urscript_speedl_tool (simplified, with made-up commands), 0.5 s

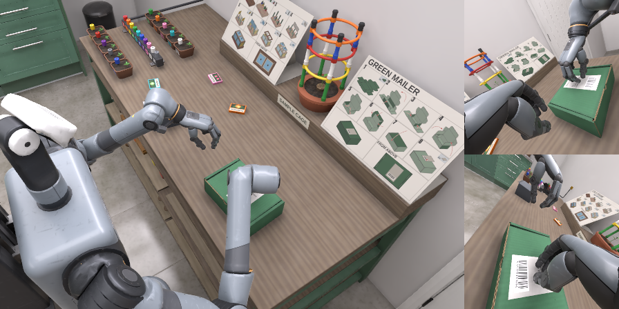R 67 925 656, -1 100 1, -15 -1 99, 9, tips 17 34 123, 25 60 124, 6 59 125, -13 40 67. L -64 872 802, 25 96 -11, -97 24 -9, 18, tips 17 -29 124, 25 -64 124, 6 -64 125, -13 -40 66. Base. Camera 1819, 2 75 66, 100 -2 0

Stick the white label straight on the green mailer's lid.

right: speedl(in_tool([0.056, -0.034, 0.008, 0.00, 0.00, 0.00]), a=5)
right: rq_move(230)
right: set_thumb([0.000, 0.000, 0.000])
right: set_index([0.000, 0.000, 0.000])
right: set_middle([0.000, 0.000, 0.000])
right: set_ring([0.000, 0.000, 0.000])
left: speedl(in_tool([-0.101, 0.046, -0.033, -0.15, 0.14, 0.24]), a=5)
left: rq_move(206)
left: set_thumb([0.000, 0.000, 0.000])
left: set_index([0.000, 0.000, 0.000])
left: set_middle([0.000, 0.000, 0.000])
left: set_ring([0.000, 0.000, 0.000])
set_base([0.000, 0.000, 0.000])
